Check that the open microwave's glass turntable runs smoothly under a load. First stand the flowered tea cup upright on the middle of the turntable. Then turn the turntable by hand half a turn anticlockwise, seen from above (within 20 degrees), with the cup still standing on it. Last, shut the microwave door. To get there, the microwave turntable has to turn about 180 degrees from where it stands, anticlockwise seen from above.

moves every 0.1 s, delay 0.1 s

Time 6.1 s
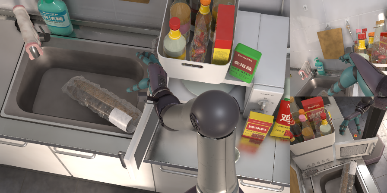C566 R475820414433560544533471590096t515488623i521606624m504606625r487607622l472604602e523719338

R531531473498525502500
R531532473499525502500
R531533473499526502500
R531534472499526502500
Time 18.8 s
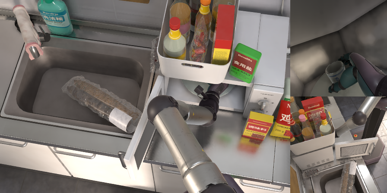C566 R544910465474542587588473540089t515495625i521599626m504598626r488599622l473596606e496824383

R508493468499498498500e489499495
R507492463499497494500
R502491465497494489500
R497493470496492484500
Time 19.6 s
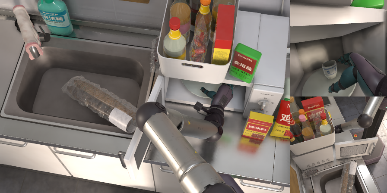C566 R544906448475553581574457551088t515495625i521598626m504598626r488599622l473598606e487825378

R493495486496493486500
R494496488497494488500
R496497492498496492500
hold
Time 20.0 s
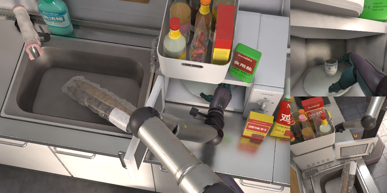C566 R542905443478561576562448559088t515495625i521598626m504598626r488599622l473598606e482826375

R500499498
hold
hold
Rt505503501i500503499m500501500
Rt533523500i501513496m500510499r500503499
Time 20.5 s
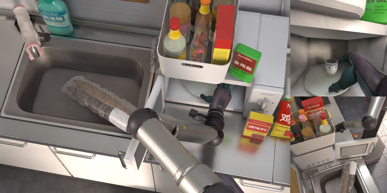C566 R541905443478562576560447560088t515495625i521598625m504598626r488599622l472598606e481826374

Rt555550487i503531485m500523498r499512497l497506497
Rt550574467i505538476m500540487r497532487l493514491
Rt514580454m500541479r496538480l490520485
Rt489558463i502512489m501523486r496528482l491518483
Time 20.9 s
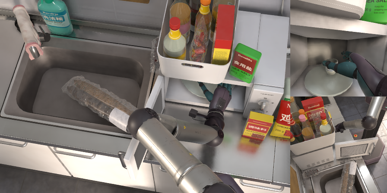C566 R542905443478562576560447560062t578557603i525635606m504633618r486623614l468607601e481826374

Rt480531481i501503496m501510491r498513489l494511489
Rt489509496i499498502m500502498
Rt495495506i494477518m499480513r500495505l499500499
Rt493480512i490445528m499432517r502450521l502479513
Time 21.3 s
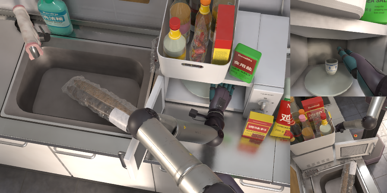C566 R542905443478561576560447560028t560600577i526639602m504649607r483643599l461620589e481826374

Rt483466510i493422520m501403485r505408501l510440510
Rt471458500i498433505m503424456r507412461l516425479
Rt473465493i501463497m502466458r506453451l512448458
Rt482478493l509483463
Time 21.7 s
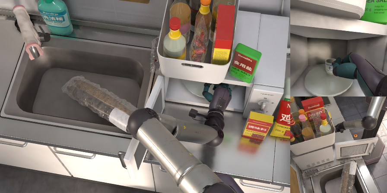C566 R541905443478561576560447560000t536561586i517556627m506546588r489543587l472544586e481826374

Rt491489498i500497499m500498493r500498492
Rt496497498m500500495r500500494l501500495
R497501500499498498500t497498498
R490504503498495494500i500498500
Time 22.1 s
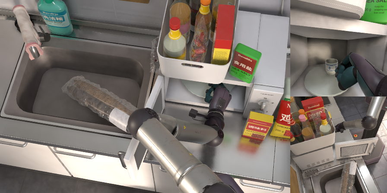C566 R542905443478562576560447560000t523545582i517549625m506543575r490540568l478539560e481826374

R482507506495492490500
R476510509494489486500e487507487
R473511510493488485500e485507485
R473512509493487484500
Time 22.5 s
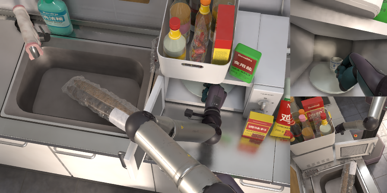C566 R536908445479568571548445568000t521544580i518546624m506544574r490540566l478539560e479827372

R474512510493488486500
R476514513495488489500
R479515514496490493500
R483515515498492496500
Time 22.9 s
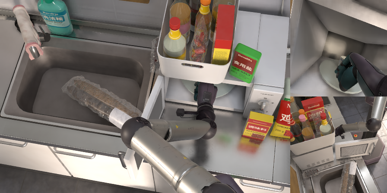C566 R527913449480576562529444578000t521544580i518546624m506544574r490540566l478539560e475831368

R489511512499494498500
R494507507
hold
hold
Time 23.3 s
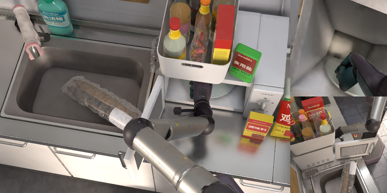C566 R524916452478577560524444579000t521544580i518546624m506544574r490540566l478539560e477833368

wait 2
R500501500
R500503500
R501505499
R501506499
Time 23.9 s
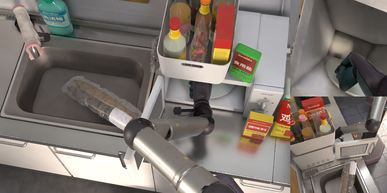C566 R524917452478577560524444579000t521544580i518546624m506544574r490540566l478539560e477833368

R501506499
R501506499
R501507499
R501507499
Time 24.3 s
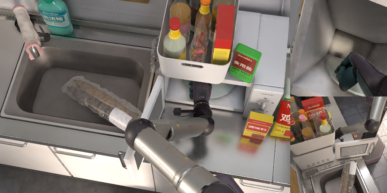C566 R524919452478577560524444579000t521544580i518546624m506544574r490540566l478539560e478834368

R501507499
R501499499i499502501
hold
hold
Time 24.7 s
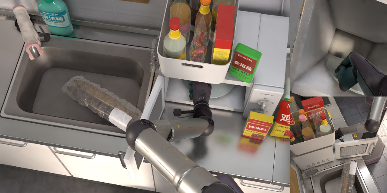C566 R524920452478576561524444579000t521544580i517548625m506544574r490540566l478539560e478835368

hold
Ri500499500
hold
hold
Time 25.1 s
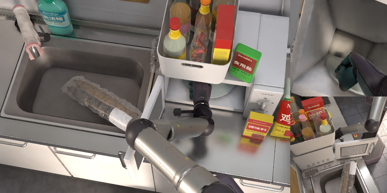C566 R524919452478577560524444579000t521544580i517548625m506544574r490540566l478539560e478834368

R502502498i500501500
R503503496500501500500
R507503491500504500500
R512502485500506500500i499502501
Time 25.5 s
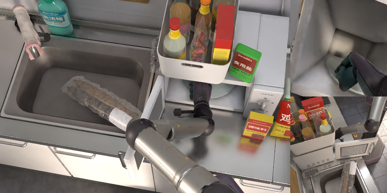C566 R524919451478576561524444579000t521544580i518547624m506544574r490540566l478539560e478835368

R519502480500509500500i499503501
R527502477500511500500
R534502478500513500500e502501501
R540502481500514500500e505502503
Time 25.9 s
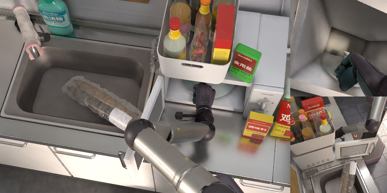C566 R529920447483576562530444577000t521544580i517549625m506544574r490540566l478539560e477834368

R544502486500515500500i499500500
R547502491499516500500i500499500
R545502498499515500500
R542502504499514500500
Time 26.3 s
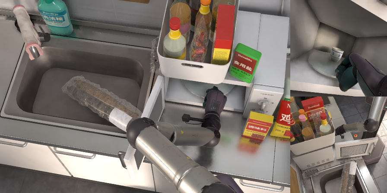C566 R542920442493576564542444571000t521544580i517550625m506544574r490540566l478539560e480834370

R536501508500512500500
R530501510500511500500
R521501508500508500500
R514501506i501496499e506500504
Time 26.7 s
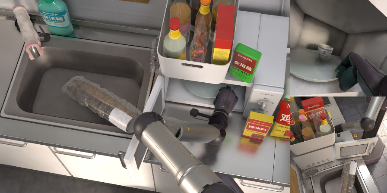C566 R554920444501576565551444565000t521544580i517552626m506544574r490540566l478539560e485833374

Ri501495498e502503500
Ri501494498
hold
Ri500494498
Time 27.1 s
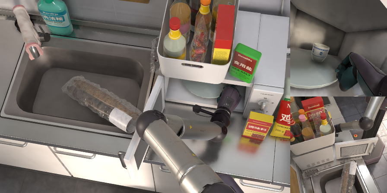C566 R557920445504576565554444563000t521544580i517550625m506544574r490540566l478539560e486833375

hold
R501502498499501500500
Ri501495498
Ri501495498
hold
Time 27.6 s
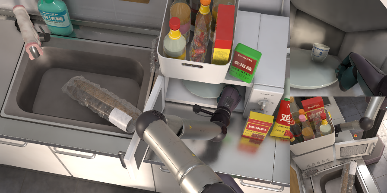C566 R557919445504576565554444563000t521544580i517548625m506544574r490540566l478539560e486833375

R502502499
R502498499
R503492499
R498486497500499500500
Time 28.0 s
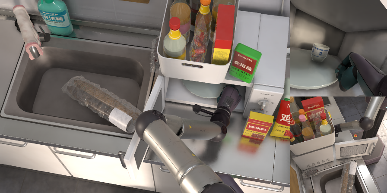C566 R557919445504576564554444563000t521544580i518547624m506544574r490540566l478539560e486833375

R490481493500496500500
R479484489500492500500i499503501
R470490487500490500500
R465496490500488500500i499503501
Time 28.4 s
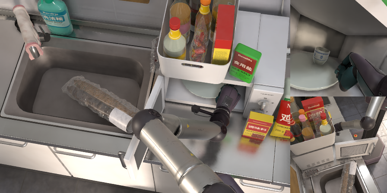C566 R552914443501577564550444566000t521544580i517546624m506544574r490540566l478539560e482829374

R462499493500487500500
R461499499500486501500e485503487
R461500503500487501500e487503488
R462499509500487501500
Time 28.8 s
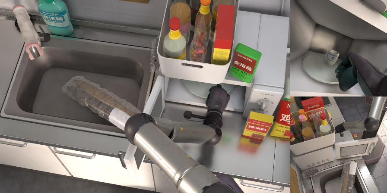C566 R541914442493577564542444572000t521544580i517547624m506544574r490540566l478539560e478829371

R464500514500487500500
R466499520500486500500
R469500525501486500500
R476504524501488500500
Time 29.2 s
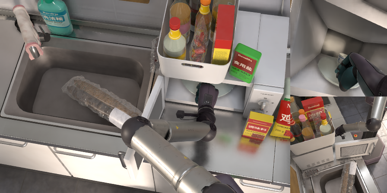C566 R529914446483577562531444577000t521544580i517547624m506544574r490540566l478539560e475829368

R482510521500491500500
R489515514500494500500e509514501
R495516508e508514499
R499514501
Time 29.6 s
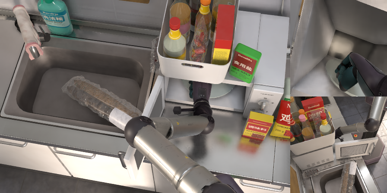C566 R523917453477577560523444580000t521544580i517547624m506544574r490540566l478539560e478832369

R502508498
R505503492500503500500
R510502486500506500500i500502501
R517502480500509500500
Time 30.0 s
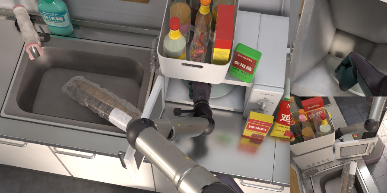C566 R524919452478576561523444579000t521544580i517548625m506544574r490540566l478539560e479835369

R525502475500511500500
R534501474500513500500i500498499e499499500
R541501475499515500500e503500503
R546501481499516500500i500498499e507500506
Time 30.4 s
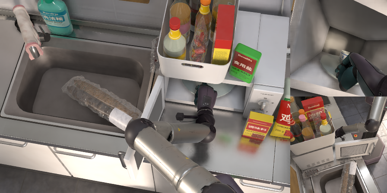C566 R531920445485576563532444576000t521544580i517550625m506544574r490540566l478539560e478834368

R549501488499517500500i499500500e512500510
R550501496500517500500i500501500
R547501503500516500500i500499500
R541501508500514500500
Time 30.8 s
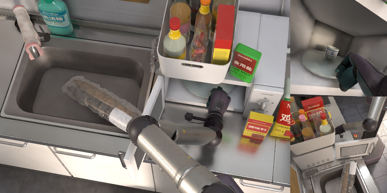C566 R548920442497576565547444568000t521544580i517552626m506544574r490540566l478539560e482834372

R534500511500512500500i501495498
R525500510500509500500i501494498
R517500508500507500500
R511501504i501494498
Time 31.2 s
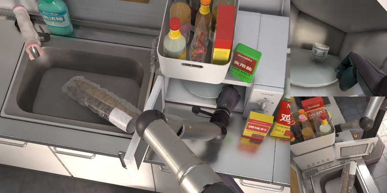C566 R557920445504576565553444563000t521544580i517550625m506544574r490540566l478539560e486833375

Ri501494498
Ri501494498
Ri501493497
Ri500495498
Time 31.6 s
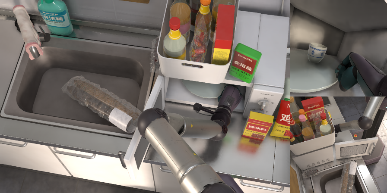C566 R558919446505576565555443562000t521544580i518547624m506544574r490540566l478539560e488832376

hold
Ri500498499
R502497498
R502490498499501500500
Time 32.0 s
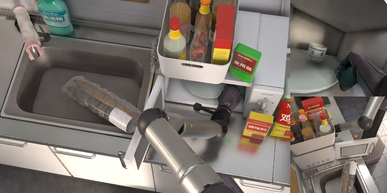C566 R558919447505576565555443562000t521544580i517546624m506544574r490540566l478539560e488832376

R500482492i500497498e489488498
R496475484i500501501
R489473470i499504502
R481474458501501500500
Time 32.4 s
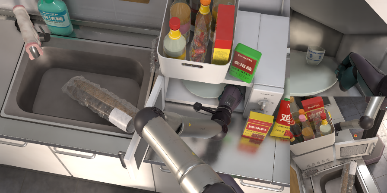C566 R558914444506576564555444562000t521544580i518545624m506544574r490540566l478539560e485829376

R472475449502501500500
R468476444i500501500e461480474
R465475442503501500500e460480470
R463474442e461477468
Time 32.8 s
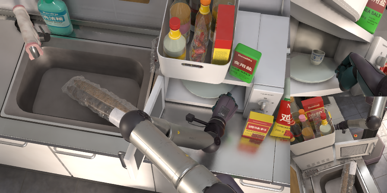C566 R548905426507575565556443560000t521544580i518546624m506544574r490540566l478539560e471821368

R461470446502503500500i500502501e462467467
R458465452502505500500i500502501
R456460458501506500500
R454458461501507500500
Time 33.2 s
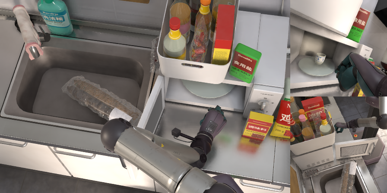C566 R535895410510574567558441556000t521544580i518547624m506544574r490540566l478539560e460808358

R454457462501508500500
R453456463501508500500
R454456463501508500500
R454456463500508500500
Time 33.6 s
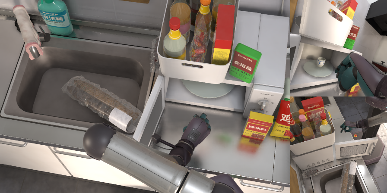C566 R522883400515573567562441551000t521544580i518547624m506544574r490540566l478539560e454792349

R454456463500508500500
R454456463500509500500
R453456465501509500500
R452457467501509500500
